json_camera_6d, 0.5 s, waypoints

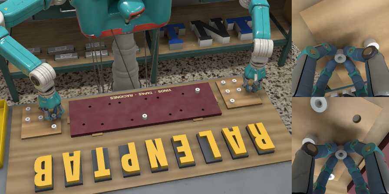R -364 70 1417, -2 68 73, 98 16 -13, 19, tips 0 -16 123, 17 0 123, 0 16 123, -16 0 123. L 441 -40 1523, 0 68 73, -83 40 -38, 19, tips 0 15 123, 16 0 123, 0 -17 123, -17 0 123. Base. Camera 1115, 0 -69 -73
{"right": {"position": [-0.364, 0.070, 1.417], "rotation": [0.199, -0.712, 0.673, 0.980, 0.155, -0.125], "gripper": 0.019, "thumb": [0.000, -0.016, 0.123], "index": [0.017, 0.000, 0.123], "middle": [0.000, 0.016, 0.123], "ring": [-0.016, 0.000, 0.123]}, "left": {"position": [0.441, -0.040, 1.523], "rotation": [0.551, 0.608, -0.572, -0.835, 0.402, -0.377], "gripper": 0.019, "thumb": [0.000, 0.015, 0.123], "index": [0.016, 0.000, 0.123], "middle": [0.000, -0.017, 0.123], "ring": [-0.017, 0.000, 0.123]}, "base": [0.000, 0.000, 0.000]}

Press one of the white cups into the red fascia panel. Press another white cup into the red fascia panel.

{"right": {"position": [-0.364, 0.072, 1.420], "rotation": [0.199, -0.711, 0.675, 0.980, 0.154, -0.126], "gripper": 0.000, "thumb": [0.000, 0.000, 0.116], "index": [-0.004, 0.000, 0.111], "middle": [0.000, -0.007, 0.111], "ring": [0.007, 0.000, 0.111]}, "left": {"position": [0.442, -0.039, 1.525], "rotation": [0.551, 0.607, -0.573, -0.835, 0.401, -0.377], "gripper": 0.003, "thumb": [0.000, 0.005, 0.120], "index": [0.002, 0.000, 0.119], "middle": [0.000, -0.004, 0.118], "ring": [-0.004, 0.000, 0.118]}, "base": [0.000, 0.000, 0.000]}
